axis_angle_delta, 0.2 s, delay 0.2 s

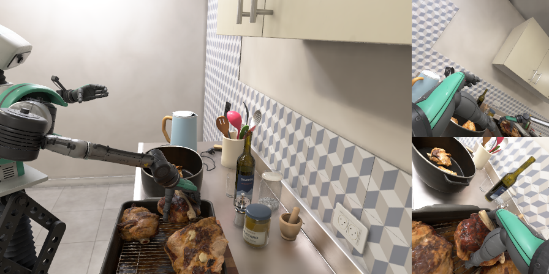R 238 -580 133, -1 0 -100, 100 -3 -1, 96, tips 16 -13 123, 21 104 125, 4 98 126, -13 101 122, -27 96 106. L 400 57 388, -33 -94 -8, -84 33 -43, 96, tips 15 12 123, 21 -106 124, 4 -106 125, -13 -107 122, -28 -104 102. Camera -410 -1113 664, 78 53 -32, 57 -82 4

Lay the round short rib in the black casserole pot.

right position: 0.4 0.4 4.7; rotation: -0.04 0.73 0.68 0.1; gripper: 8.3; thumb: 0.0 4.0 0.4; index: -0.1 -1.9 0.4; middle: 0.0 -1.0 0.0; ring: 0.1 -0.4 0.0; little: 0.0 0.0 0.0
left position: 0.0 0.1 0.0; rotation: -0.97 0.25 -0.02 0.1
